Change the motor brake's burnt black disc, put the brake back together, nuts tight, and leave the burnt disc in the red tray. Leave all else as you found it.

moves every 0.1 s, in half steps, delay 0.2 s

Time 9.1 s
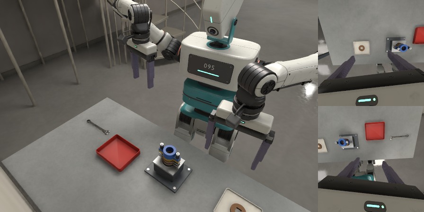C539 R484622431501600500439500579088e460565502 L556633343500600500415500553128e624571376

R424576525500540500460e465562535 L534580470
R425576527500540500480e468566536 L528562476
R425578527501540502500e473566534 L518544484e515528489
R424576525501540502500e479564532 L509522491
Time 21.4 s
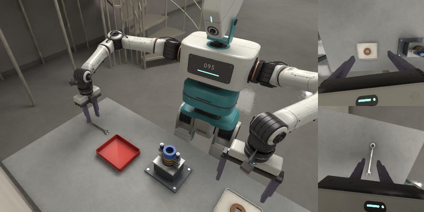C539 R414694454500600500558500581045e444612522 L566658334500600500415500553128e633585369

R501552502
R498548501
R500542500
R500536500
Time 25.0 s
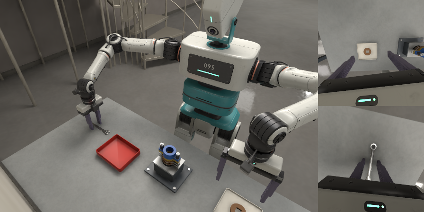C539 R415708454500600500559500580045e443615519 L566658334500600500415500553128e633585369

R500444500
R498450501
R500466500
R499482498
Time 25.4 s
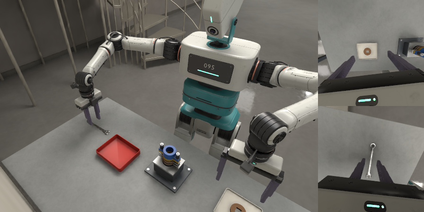C539 R414697454500600500559500580045e444613521 L566658334500600500415500553128e633585369

hold
hold
hold
hold
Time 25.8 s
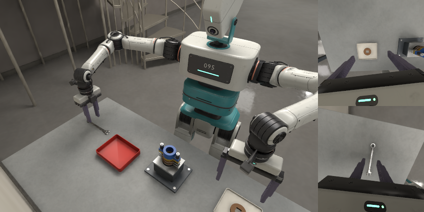C539 R414694454500600500559500580045e444612522 L566658334500600500415500553128e633585369

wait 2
R501524502
R501546502500498500500
R500552500
R499546498
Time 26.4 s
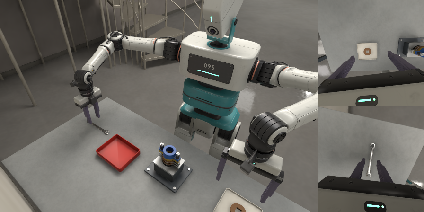C539 R414698455500600500559500581045e444613522 L567658334500600500415500553128e633585369

R498540501
R498536501
R500522500
hold
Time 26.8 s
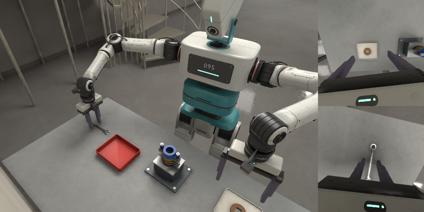C539 R414707455500600500559499581045e443615519 L566658334500600500415500553128e633585369

R500508500500500500460
R500508500500500500460
R500508500500500500460
R500508500500500500466
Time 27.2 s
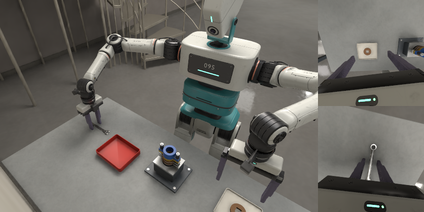C539 R414708454500600500559500581044e443615519 L567658334500600500415500553128e633585369

hold
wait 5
R500502500
hold
hold
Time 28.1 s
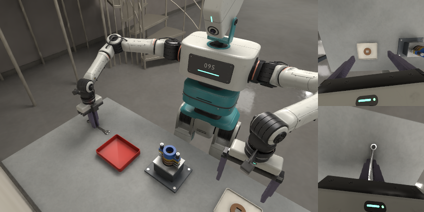C539 R414708454500600500558500581012e443615519 L567658334500600500415500553128e633585369

hold
R500500500
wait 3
R500500500500500500533
hold
hold
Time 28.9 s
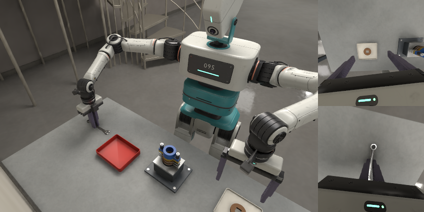C539 R414708454500600500558500581012e443615519 L566658334500600500415500553128e633585369

hold
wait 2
R500498500
R500486500
R498470501
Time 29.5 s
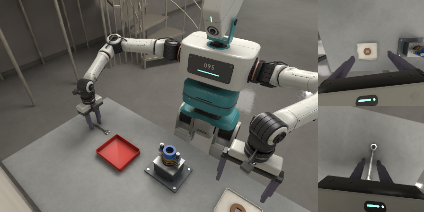C539 R414708454500600500558500581045e443615519 L566658334500600500415500553128e633585369

R500452500
R500444500
R501452502
R500466500
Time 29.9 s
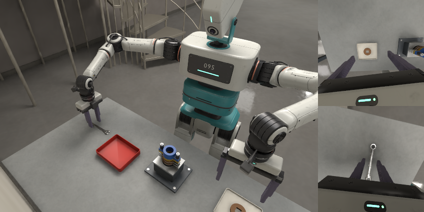C539 R414702454500600500558500581045e443614521 L566658334500600500415500553128e633585369

R500482500
hold
hold
hold
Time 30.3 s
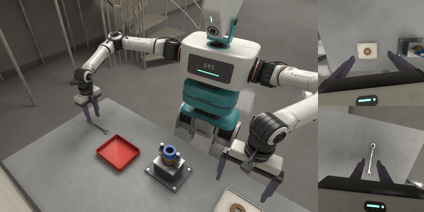C539 R414694454500600500558500581045e444613522 L566658334500600500415500553128e633585369

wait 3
R500524500500502500500
R503546501
R503552501500502500500
R501546502
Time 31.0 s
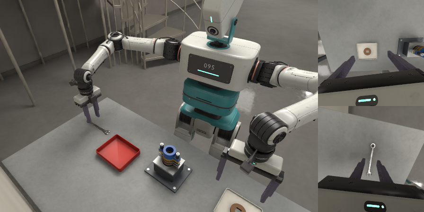C539 R414696454500600500559500581045e444614522 L567658334500600500415500553128e633585369

R501542502
R500536500
R499522498
R500508500
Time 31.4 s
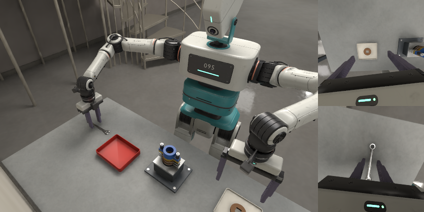C539 R415707455500600500560499580045e443616520 L566658334500600500415500553128e633585369

R501508502500500500460
R500508500500500500460
R500508500500500500460
hold
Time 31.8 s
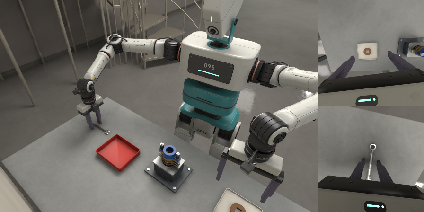C539 R415708455500600500560500580045e443616519 L567658334500600500415500553128e633585369

R500508500498500501470
hold
R501508502500500500500
hold
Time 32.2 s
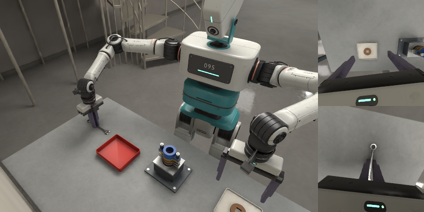C539 R415708454500600500560500580012e443616520 L567658334500600500415500553128e633585369

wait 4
R500502500
hold
hold
hold
R500500500
hold
hold
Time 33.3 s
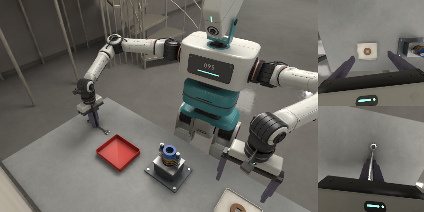C539 R415708454500600500560500580012e443616520 L566658334500600500415500553128e633585369

hold
R500500500500500500533
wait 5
R500498500
R500486500
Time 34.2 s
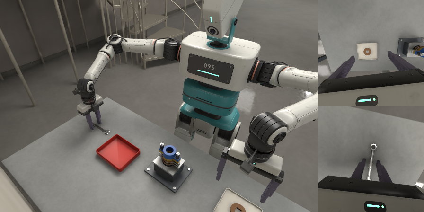C539 R415708454500600500560500580045e443616520 L566658334500600500415500553128e633585369

R501470502
R501454502
R500446500
R500452500
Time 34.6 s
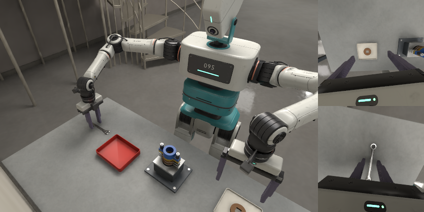C539 R415705454500600500560500580045e443616521 L566658334500600500415500553128e633585369

R500464500
R500482500
hold
hold
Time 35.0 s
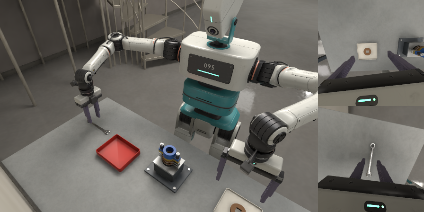C539 R415695455500600500560500580045e444614523 L566658334500600500415500553128e633585369

hold
R500500500
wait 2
R500522500500502500500
R501546502
R499552504500502500500
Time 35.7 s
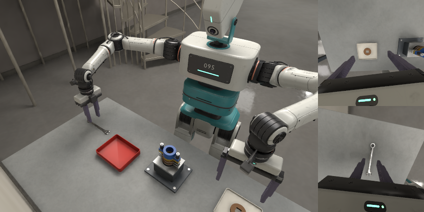C539 R415695454500600500560500580045e444614523 L566658334500600500415500553128e633585369

R501546502
R502542499
R500536500
R498522501
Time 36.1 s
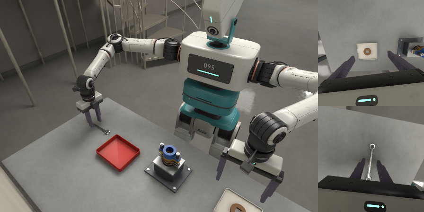C539 R415705455500600500561500579045e444616521 L566658334500600500415500553128e633585369

hold
R500508500500500500460
R500508500500500500460
R500508500500500500460
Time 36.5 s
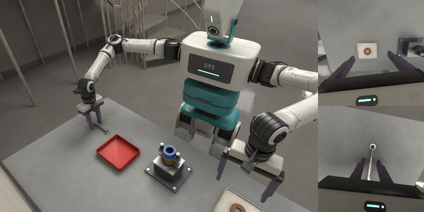C539 R415708455500600500561500579045e443617520 L567658334500600500415500553128e633585369

hold
R499508503500500500471
R498508501
hold
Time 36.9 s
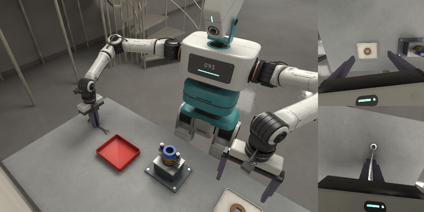C539 R415708455500600500561500579012e443617520 L567658334500600500415500553128e633585369

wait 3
R498482501
R500456500
R507430496500502500500
R522420491500506500500
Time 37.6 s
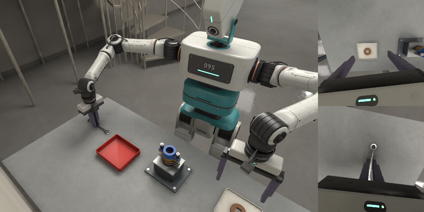C539 R415707455500600500561500579012e443617521 L567658334500600500415500553128e633585369

R554432478500520500500e503482503
R583448466501536497500e499484496
R600456458501542497500e497484484
R606462456501544497500
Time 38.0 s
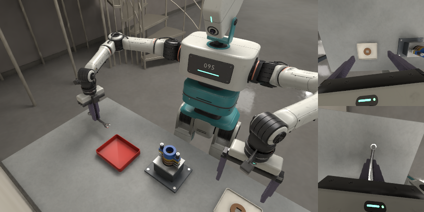C539 R421692453499600499566501575012e444614524 L566658334500600500415500553128e633585369

R609462453499544498500
R609462455499544498500
R608462456499544498500
R608462456499544498500e496474436
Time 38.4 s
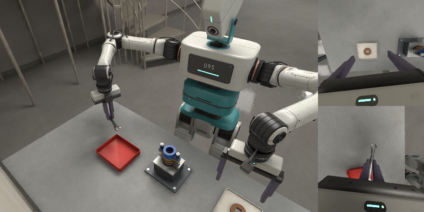C539 R443683443500600500587500550012e443610518 L566658334500600500415500553128e633585369

R609462455499544498500e499466429
R609462455499544498500e504462423
R608462456499544498500
R607462454499544498500
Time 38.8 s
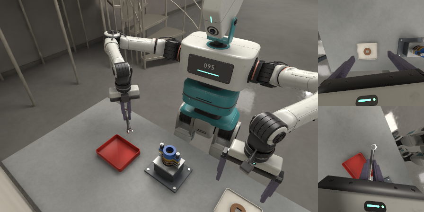C539 R467675434499600500598501519012e442605505 L566658334500600500415500553128e633585369

R609466453499544498500
R611472454499544498500e535460404
R611482454499544498500e546462403
R613492452497544499500e553468405
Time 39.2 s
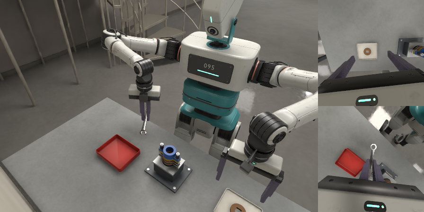C539 R490667424499600500599501486012e446597484 L566658334500600500415500553128e633585369

R613498452497544499500e563474405
R613498454499544498500e573476408
R613500452499544498500
R613500452497544499500
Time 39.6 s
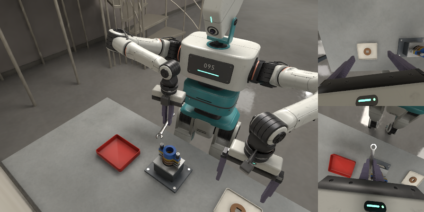C539 R515664414499600500589501455012e458589463 L566658334500600500415500553128e633585369

R606500456497540499500
R592502459497536499500
R551514464499526498500
R511526469499516498500
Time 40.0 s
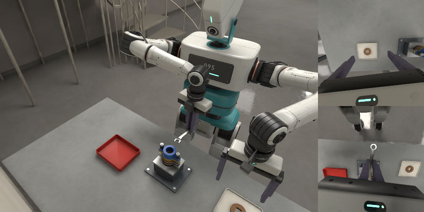C539 R539664404499600500570501429012e477585445 L566658334500600500415500553128e633585369

R484528470
R476520472
R484510482
hold
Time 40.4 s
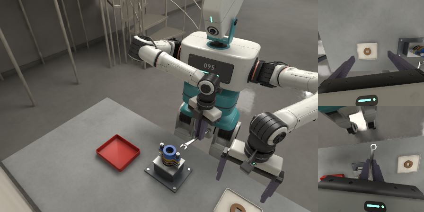C539 R545669397500600500560500420012e484588439 L566658334500600500415500553128e633585369

hold
hold
hold
R500500500
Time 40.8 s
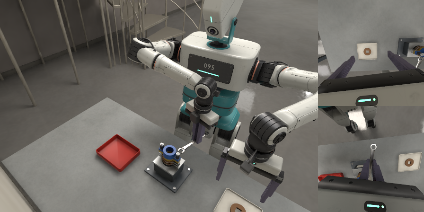C539 R543670395500600500560500420012e483589439 L566658334500600500415500553128e633585369

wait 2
R497500499
R494500496
R493500492
R493500492
R493500492
R490498489
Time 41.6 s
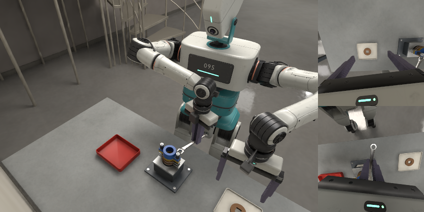C539 R542670394500600500560500420012e483589439 L566658334500600500415500553128e633585369

R487500485
R484500482
R497500499500500500500
R497502499497500503500
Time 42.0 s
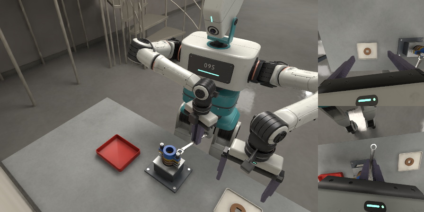C539 R542670394501600501560500420012e483590439 L567658334500600500415500553128e633585369

hold
hold
R501498502
hold
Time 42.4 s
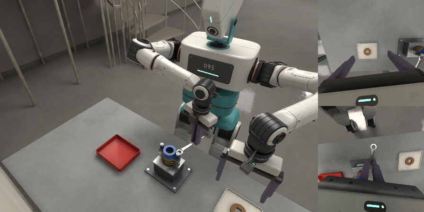C539 R541671393500600500560500420012e483590439 L566658334500600500415500553128e633585369

hold
R505498509498500501500
R511498515
R508498512
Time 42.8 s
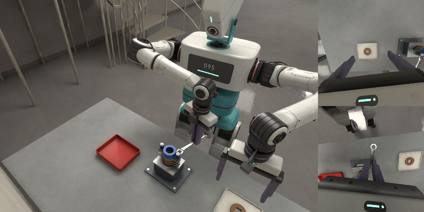C539 R541670393500600500560500420012e483590439 L566658334500600500415500553128e633585369

hold
hold
hold
hold
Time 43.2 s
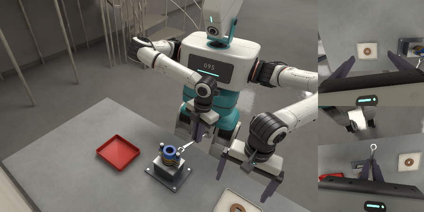C539 R543670396500600499560500420012e483589440 L566658334500600500415500553128e633585369

hold
hold
hold
R502500499
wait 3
R497498497
R496498493
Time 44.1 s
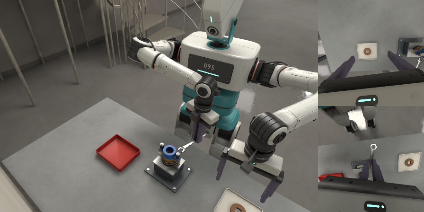C539 R543670395500600500560500420012e483589439 L566658334500600500415500553128e633585369

R493500492502500499500
R493500492
R493500492
R492500490
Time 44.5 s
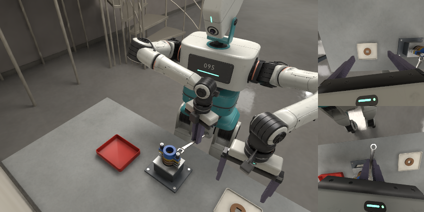C539 R542670394500600500560500420012e483589439 L566658334500600500415500553128e633585369

R492500490
R493500492
R493500492
R494498494
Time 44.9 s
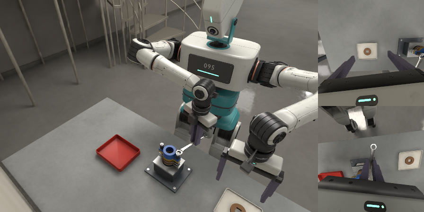C539 R540670392500600501560500420012e483590439 L566658334500600500415500553128e633585369

hold
hold
R500500500
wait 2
R494500506500488500500
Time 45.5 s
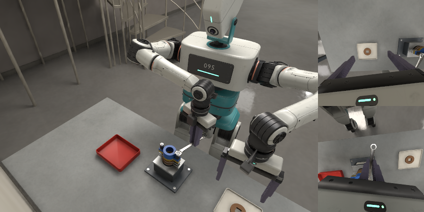C539 R539670391500600500560500420012e483590439 L566658334500600500415500553128e633585369

R489500512500478500500
R486500515500474500500
R482500516501472502500
R482500516501472502500
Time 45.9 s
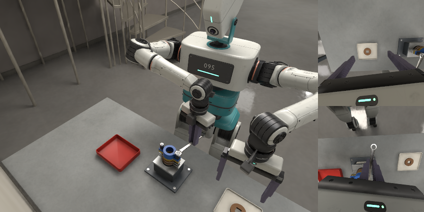C539 R538670392500600500566500425012e481590440 L567658334500600500415500553128e633585369

R482500516501472502500
R480500515501470502500
R479500513501470502500
R479500513501472502500
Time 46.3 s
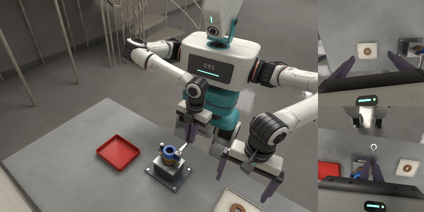C539 R535670395500600500579499439012e477591442 L567658334500600500415500553128e633585369

R480500511501474502500
R480500509503474501500
R480500509503474501500
R479500507500474500500
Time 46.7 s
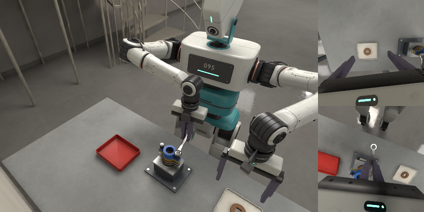C539 R531670397500600500589500454012e473592445 L566658334500600500415500553128e633585369

R483500506500478500500
R492500503
R501500504501504502500
R506500519
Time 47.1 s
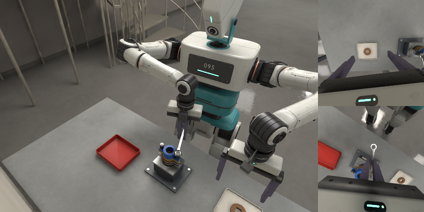C539 R527670399500600500596500473012e470593447 L566658334500600500415500553128e633585369

R503500535500504500500
R503498535499510498500
R503498527502522499500
R502500518502538499500
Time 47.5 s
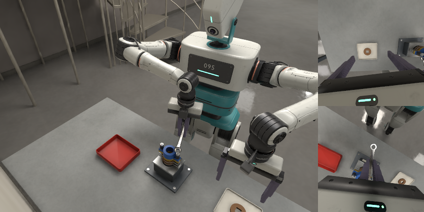C539 R528670404500600500595500469012e469592448 L566658334500600500415500553128e633585369

R502500512500550500500
R498498507500556500500
R497498505500554500500e503482508
R496500501500544500500
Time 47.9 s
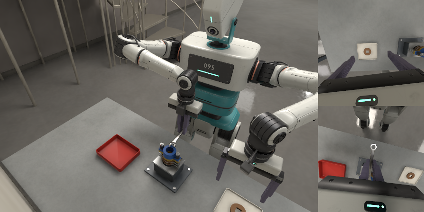C539 R528670408500600500581500441012e468590450 L566658334500600500415500553128e633585369

R496500499500530500500
R497498499500516500500
hold
R500500500
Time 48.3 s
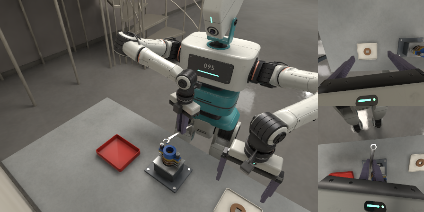C539 R527670408500600500561500421012e468588452 L566658334500600500415500553128e633585369

R500500500500500500500
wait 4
R497500499
R494500496
R493500492
R492500490
